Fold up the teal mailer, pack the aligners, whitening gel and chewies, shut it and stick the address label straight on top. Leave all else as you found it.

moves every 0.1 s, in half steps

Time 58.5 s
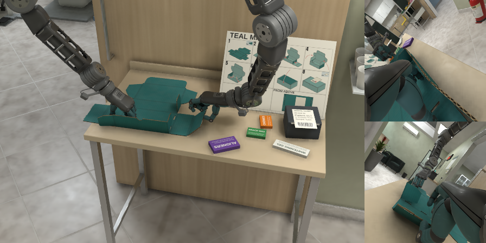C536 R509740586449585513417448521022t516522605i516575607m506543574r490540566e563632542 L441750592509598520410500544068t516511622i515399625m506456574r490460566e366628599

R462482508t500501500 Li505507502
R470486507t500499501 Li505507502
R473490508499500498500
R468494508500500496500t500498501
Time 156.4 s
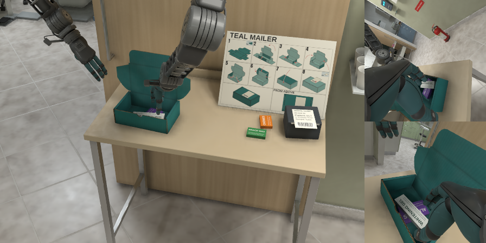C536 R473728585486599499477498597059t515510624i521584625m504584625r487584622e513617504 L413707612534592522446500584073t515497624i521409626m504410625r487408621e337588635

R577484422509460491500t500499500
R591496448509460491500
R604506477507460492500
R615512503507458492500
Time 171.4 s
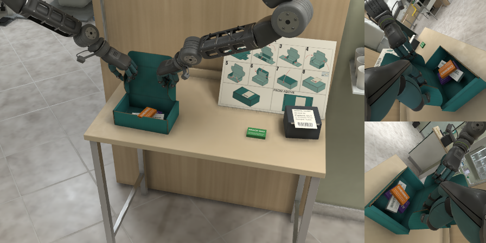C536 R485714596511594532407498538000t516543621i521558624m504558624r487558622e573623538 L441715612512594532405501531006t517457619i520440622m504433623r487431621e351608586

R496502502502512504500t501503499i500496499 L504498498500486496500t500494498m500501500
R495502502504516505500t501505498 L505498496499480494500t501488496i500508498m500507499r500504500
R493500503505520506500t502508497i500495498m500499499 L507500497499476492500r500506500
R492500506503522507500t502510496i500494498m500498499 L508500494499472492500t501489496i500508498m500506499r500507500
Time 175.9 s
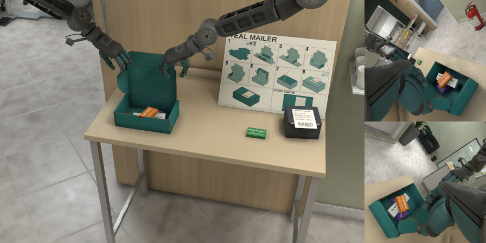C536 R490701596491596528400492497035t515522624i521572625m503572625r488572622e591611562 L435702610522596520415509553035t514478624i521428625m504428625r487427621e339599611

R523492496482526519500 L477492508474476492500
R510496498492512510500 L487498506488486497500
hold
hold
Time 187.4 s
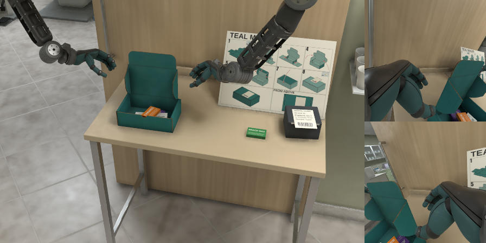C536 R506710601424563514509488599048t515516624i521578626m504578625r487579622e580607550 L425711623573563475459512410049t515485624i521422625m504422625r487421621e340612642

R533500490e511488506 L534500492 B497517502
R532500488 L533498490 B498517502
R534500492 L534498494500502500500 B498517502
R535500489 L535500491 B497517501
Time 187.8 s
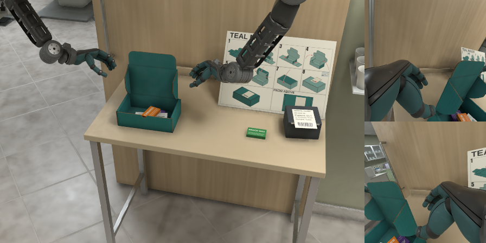C536 R506710601424563514508488599048t515516624i521578626m504578625r487579622e575604553 L425710623574563475459512410049t515485624i521422625m504422625r487421621e334614642

R532500488500502500500 L533502490 B497517502
R532500488 L534500492 B498516502
R533500490 L534498494 B498516502
R531500491 L531500491 B498516501
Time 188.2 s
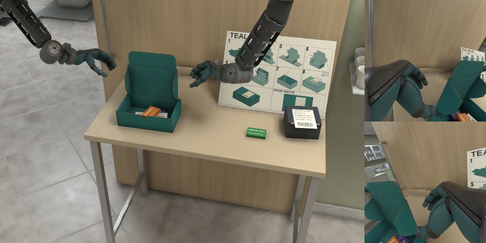C536 R506710601424563515509487599048t515516624i521578626m504578625r487579622e570602554 L425711623574563475459512410049t515485624i521422625m504422625r487421621e329618642

R528500490 L527500491 B498515502
R527500491 L527500493e513512501 B498514502
R527500491 L529500492500502500500 B498513502
R525500492 L524500496 B498512501
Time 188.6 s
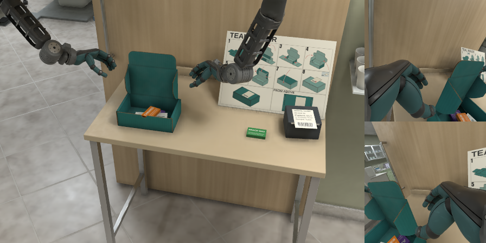C536 R506710601424563514508488599048t515516624i521578626m504578625r487579622e565600556 L425711622574563475459512410049t515485624i521422625m504422625r487421621e326620642

R521500493500502500500 L520500496 B498511501
R519500494 L519500494 B499510501
R517500495 L517500495 B499508501
R514500498 L513500499 B499506500
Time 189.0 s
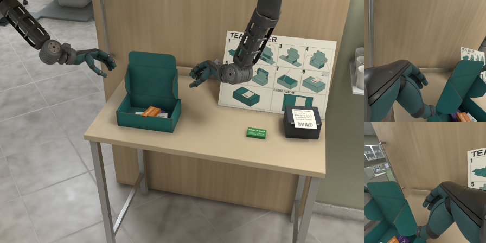C536 R506710601424563515509488599048t515516624i521578626m504578625r487579622e561599557 L425711623573563475459512410049t515485624i521422625m504422625r487421621e323622642

R510500494 L511500495 B499505500
R506500500 B500504500
R502500499 L504500498
hold
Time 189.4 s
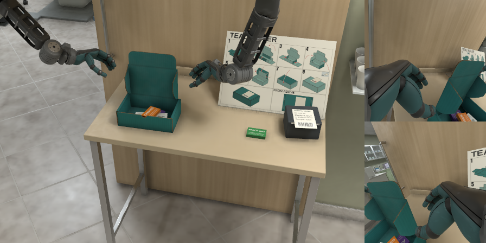C536 R506710601424563515508487599048t515516624i521578626m504578625r487579622e560599558 L425711623573563475459512410049t515485624i521422625m504422625r487421621e322623642

hold
hold
hold
R500498500 L500498500
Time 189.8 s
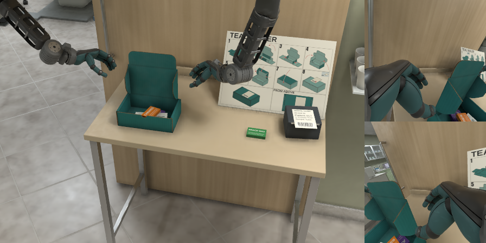C536 R506710601424563515509488599048t515516624i521578626m504578625r487579622e560599558 L425711623573563475459512410049t515485624i521422625m504422625r487421621e322623642

Re505500496 Le494504502
Re508502492 Le488510503
Re509504490 Le486514504
Re509502490 Le486514504
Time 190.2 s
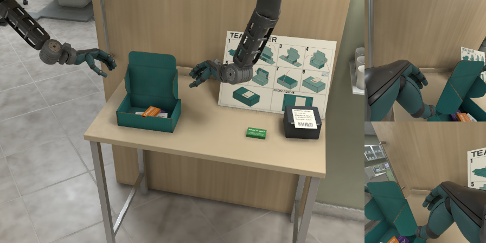C536 R506710601424563514509488599048t515516624i521578626m504578625r487579622e561599556 L425710623573563475458512410049t515485624i521422625m504422625r487421621e321625642

R500500500e507504491 L500500500e488514503
R500502500 L500502500e492510501
L500500500
hold
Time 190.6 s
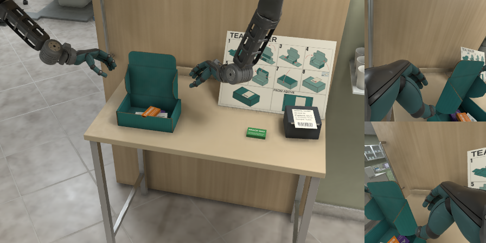C536 R506710601424564514509488599048t515516624i521578626m504578625r487579622e562600555 L425711622573563475458512410049t515485624i521422625m504422625r487421621e319627643

hold
hold
hold
R499480498501504493500t500502500i500498500r500497500 L501504493508506503500t500498500i500501500m500501500r500502500
R496456500504508483500t501508499i500495499m500498499r500495500 L503508486516514508500t500492500i500504500m500502500r500503500
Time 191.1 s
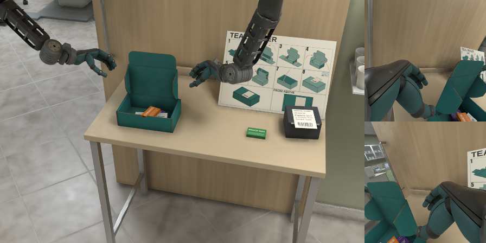C536 R506708601425565516509487599047t515516624i521578626m504578625r487579622e562598554 L425711622573564475457514411048t515485624i521422625m504422625r487421621e319627643

R488428498507514469500t500504500i500497500m500499500 L505512472530524514500t500495500i500503500m500501500
R476410504511518459500t500502500i500497500m500497500r500496500 L505516465540532518500t500498500i500503500m500503500r500503500
R456414508510520457500t500501500i500497500m500496500 L505518461543534519500t500496500i500503500
R438430513509518459500m500496500 L506518463540532518500t499500500i500502500m500503500
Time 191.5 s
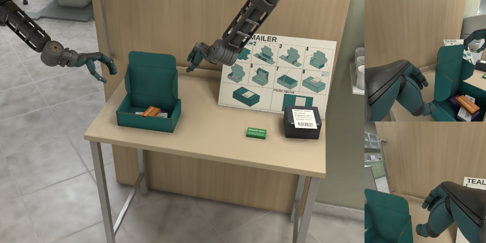C536 R502692602447580528517478596039t515520624i521573625m504575625r487573622e564583546 L426715616559578480438528427039t515479624i521426625m504425625r487425622e320628641

R426442516510518461500t500503500m500500501r500497500 L505518465538530519500t500496500i500503500m500501500r500502500
R414450518511518459500t501512498i500494499m500498500 L504518464541532520500t500501500i500501500
R403454521511520454500t500503500i500498500m500499500r500497500 L505518461543534521500t500494499i500503499m500502499r500503500e511514485
R393464523510520452500t499498501i500500501e455644517 L504522457548538521500t500501500i500501500m499500500
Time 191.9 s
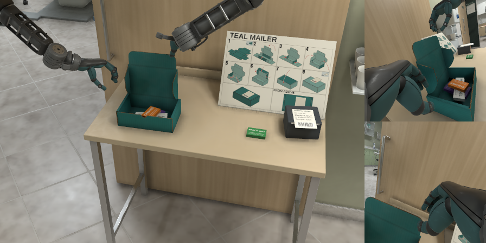C536 R485681606477589539521465591027t516528623i521568625m504573625r487570622e561593546 L426719608544590493419536453035t515477624i521429625m504426625r487427621e322631637

R386476524510520452500t499500500i500500501m500499500e418672511 L507524454551542524500t500494499i500503500m500502500r500503500
R402486519508518458500t501512497i500493498m500496499e402652500 L505526450554542525500t500500501i500502501m500504501
R429494512505514470500t500499500i500498500m500499500e412608496 L504526448554542525500t501493499i500503500m500502500r500502500
R464498508504508483500t500496501i500501500m500498500 L507526449551542524500t500502501i500501500m500501500
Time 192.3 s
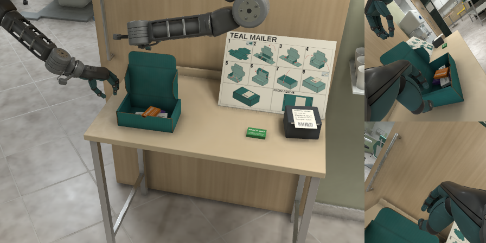C536 R466678610508589545521454586021t516532623i521565624m504570625r487569622e544623547 L426725599529594517405530493028t515473624i521431626m504429625r487430621e326635630

R487500505m500498501 L507524454549540523500t500502500m500502500
L504520464537530517500
Rm500499500 L503514475524520511500t500501500
L501508491514512507500
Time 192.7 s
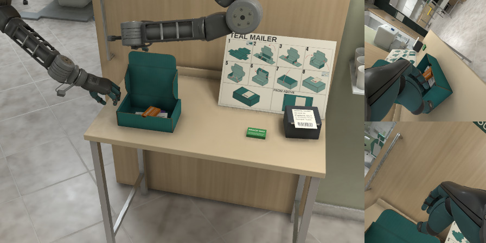C536 R465678611511588546521453586028t515525624i521568625m504569625r487569622e541626547 L427729592523590537403516521029t515475624i521432625m504431625r487431621e331639624

hold
hold
hold
hold
R503514507t500501500i500499500m500499500r500499500 L513506505t500498500i500502500m500503500r500502500
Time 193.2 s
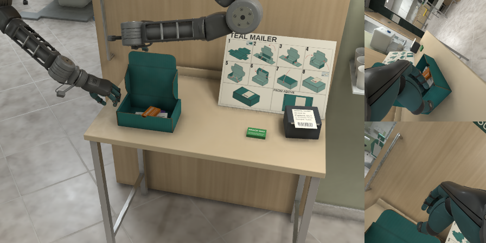C536 R465678611511588546521453586028t515525624i521568625m504569625r487569622e542626547 L427729592522590538404514524029t515475624i521432625m504431625r487431621e331639624

R505530513t500505499i500498500r500496500 L528516510t500496500m500501500r500506500
R507544517t500504500i500496500m500496500 L541528515t501485497i500508498m500504499
R506548515t500508498i500496499m500498499r500495500 L540538513t500496500i500505500m500505500r500505500
R504542509t500502500i500497500m500496500r500496500 L527542508t500498500r500504500
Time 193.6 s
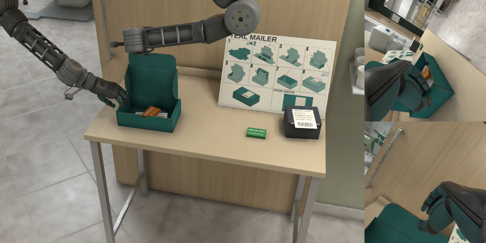C536 R466686614511588546521453586020t515530624i521565625m504566625r487565622e541627549 L434734594522590538404514524014t516465623i521438624m504436625r487437621e337643623

R502530504t500502501i500497501m500496501r500495500 L512540504t499501501i500502501m500504500r500505500
R498522501m500496501 L501530502i500504500m500505500r500505500
R498516501t500502501i500495500m500495500r500495500 L498520501t500498501i500505500m500505500r500505500
R500510500t500505500i500494500m500494500 L498510501t500497500i500505500m500505500r501500500
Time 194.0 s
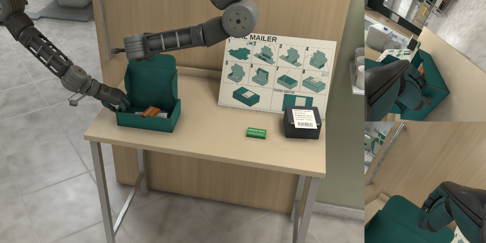C536 R466691614511588546521453586014t515532625i521561626m504561626r487560622e539629550 L436741595522590538404514524010t515467624i521441625m504442625r487442622e342645622

Rt500505500 L499504498t500496500i500505500m500505500
Rt500508498i500495499m500498499 Lt500501500i500505500m500501500
Rt500501499i500498499m500499499 Lt501492497i500505498m500503498r500502499
Rt500501500 Lt503478492i499511495m500506497r500503499
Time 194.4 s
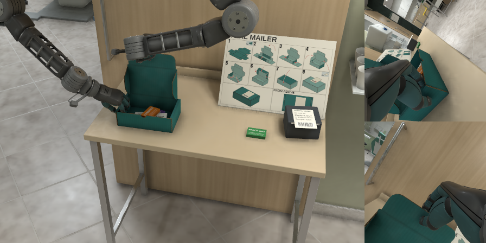C536 R466692614511588546521453586003t515538624i521555625m504557625r487557622e539629550 L436741595522590538404514524007t514466624i521445626m504443626r488441622e342645622

Rt500499500r500496500 Lt505467485i499517491m501510495r500504498
Rt500504499i500497499r500494500 L500500500t505467484i499518491m501510495r500504498
Rt501509497i500495498m500498499 Li498519491m501511495
Rt501510497i500495498r500496498
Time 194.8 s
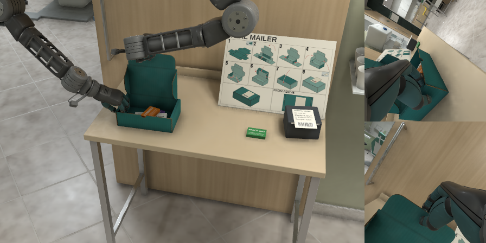C536 R466691614511588546521453586003t515538624i521554625m504556625r487555623e539629550 L436741595522590538404514524004t515463624i521445625m504444625r487442621e342645622

Rt501512496i499494498m500497499r501495498
Rt502522491i499489496m500495498r501494497
R499500498504500498500t504531484i499483492m500493496r501493497
R500502494514502496500
